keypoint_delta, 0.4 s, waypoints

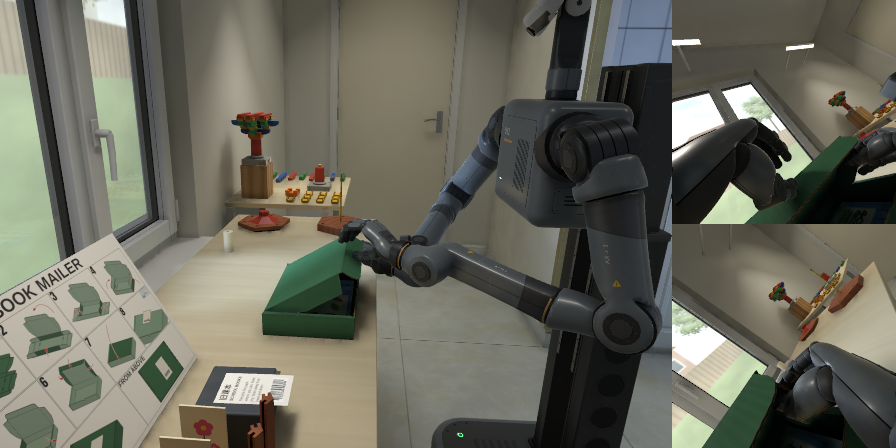R 13 437 1194, -98 -7 -18, -18 0 98, 0, tips 17 39 123, 24 54 124, 6 55 124, -13 47 120. L 49 367 1035, -64 53 55, 35 85 -40, 24, tips 17 -27 123, 25 -68 125, 6 -68 124, -14 -68 121. Base. Camera 1242, 0 29 96, 100 -1 0

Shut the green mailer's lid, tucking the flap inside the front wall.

R500500500499501499499501499t503513495i499491496m500491495r500500500 L499501500502505499498497503t499504501i500500500m500499500r500501500 B500500500
